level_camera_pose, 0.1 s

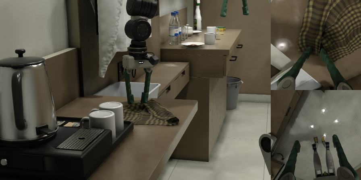R 469 172 2180, 0 100 0, 88 0 47, 124. L -4 414 1532, -3 100 -2, -90 -4 -44, 33. Camera 1182, -1 24 97, 100 3 0
R617543795500600500588500547124 L499604633497600498410496456033

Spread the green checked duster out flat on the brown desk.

L499604633497600498410496456027
